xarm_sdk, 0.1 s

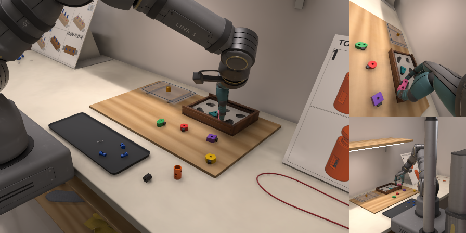R 515 -230 828, 0 0 -100, 77 64 0, 19, tips 13 18 104, 13 61 105, 5 37 54. Base. Camera -45 -607 1165, 64 61 -47, 70 -72 1
arm.set_servo_cartesian([515.2, -230.1, 827.6, -179.9, -0.1, 129.6])
arm.set_gripper_position(196)
arm.move_thumb(12.8, 17.7, 104.3)
arm.move_index(12.7, 61.0, 105.2)
arm.move_middle(5.0, 36.8, 53.6)
base.move(0.0, 0.0, 0.0)

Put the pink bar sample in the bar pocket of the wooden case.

arm.set_servo_cartesian([544.9, -164.4, 827.3, -179.9, -0.1, 139.9])
arm.set_gripper_position(39)
arm.move_thumb(13.9, 31.1, 101.4)
arm.move_index(14.8, 47.5, 102.2)
arm.move_middle(5.0, 37.3, 53.0)
base.move(0.1, 0.0, 0.0)
